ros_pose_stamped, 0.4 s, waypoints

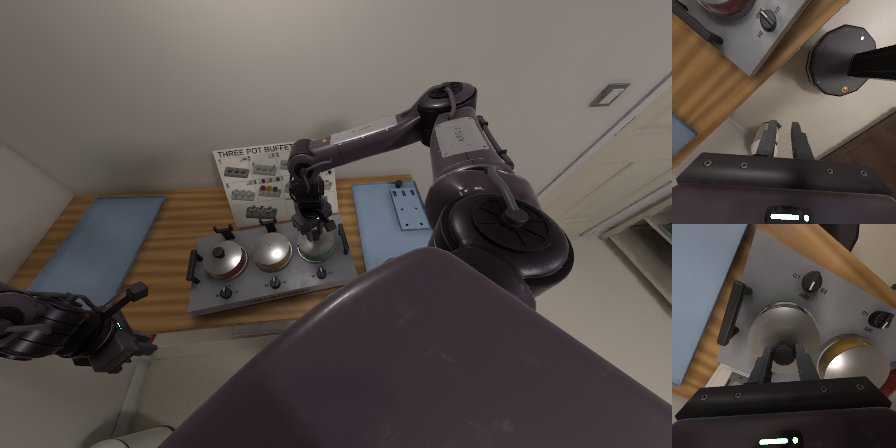R 424 -275 155, 0 0 -100, 4 100 0, 32. L 438 193 217, 0 0 -100, -100 -7 0, 20. Base. Head -45 55. Camera 106 -51 762, 40 -40 -82, -71 -71 0
right_pose: {position: {x: 0.4239, y: -0.2749, z: 0.1555}, orientation: {x: -0.019, y: -1.000, z: 0.000, w: 0.001}}
right_gripper: {position: 0.0317}
left_pose: {position: {x: 0.4381, y: 0.1934, z: 0.2167}, orientation: {x: 0.730, y: -0.683, z: 0.002, w: 0.000}}
left_gripper: {position: 0.0198}
base: {forward: 0.0000, left: 0.0000, turn_left: 0.000}
head: {pan: -0.785, tilt: 0.961}

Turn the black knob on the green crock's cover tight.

right_pose: {position: {x: 0.4232, y: -0.2748, z: 0.1531}, orientation: {x: -0.452, y: -0.892, z: 0.000, w: 0.002}}
right_gripper: {position: 0.0000}
left_pose: {position: {x: 0.4383, y: 0.1927, z: 0.2171}, orientation: {x: 0.730, y: -0.683, z: 0.004, w: 0.002}}
base: {forward: -0.0002, left: -0.0005, turn_left: 0.001}
head: {pan: -0.781, tilt: 0.961}
